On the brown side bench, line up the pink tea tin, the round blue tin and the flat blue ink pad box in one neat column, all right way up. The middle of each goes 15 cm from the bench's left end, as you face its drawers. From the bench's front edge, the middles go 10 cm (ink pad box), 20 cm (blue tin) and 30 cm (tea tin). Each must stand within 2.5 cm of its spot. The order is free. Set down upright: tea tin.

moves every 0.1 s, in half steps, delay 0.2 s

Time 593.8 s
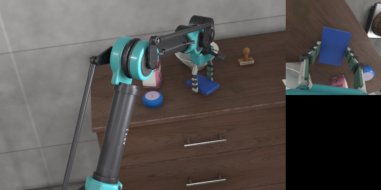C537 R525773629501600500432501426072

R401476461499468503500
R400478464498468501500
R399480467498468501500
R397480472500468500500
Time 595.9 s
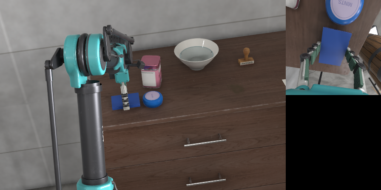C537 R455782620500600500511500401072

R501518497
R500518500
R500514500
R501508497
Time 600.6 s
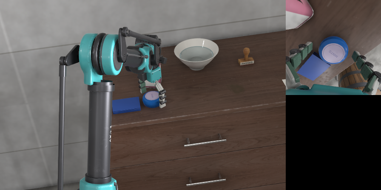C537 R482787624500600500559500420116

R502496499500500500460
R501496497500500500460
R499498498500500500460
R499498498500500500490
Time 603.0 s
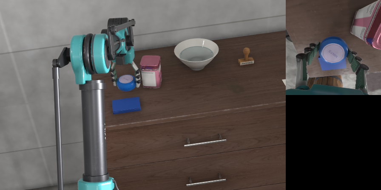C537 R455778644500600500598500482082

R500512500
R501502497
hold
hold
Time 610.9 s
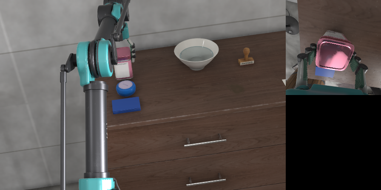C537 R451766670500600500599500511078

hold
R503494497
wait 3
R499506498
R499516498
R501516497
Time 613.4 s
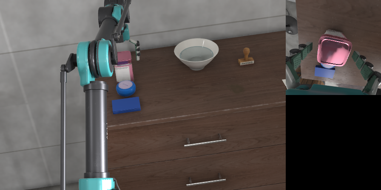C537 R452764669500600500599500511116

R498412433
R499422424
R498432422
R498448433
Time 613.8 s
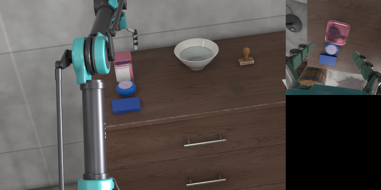C537 R451746657500600500599500511116

R498466452
R500484476
R500494491
hold
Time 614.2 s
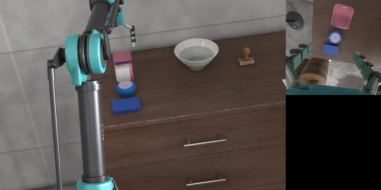C537 R451737645500600500599500511116

hold
R501496497
hold
hold
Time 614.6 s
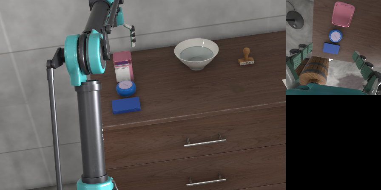C537 R451737645500600500599500511116

hold
hold
hold
hold
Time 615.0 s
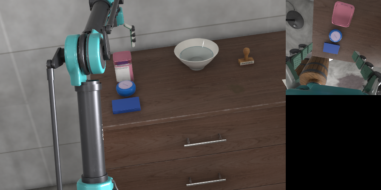C537 R451736645500600500599500511116

done
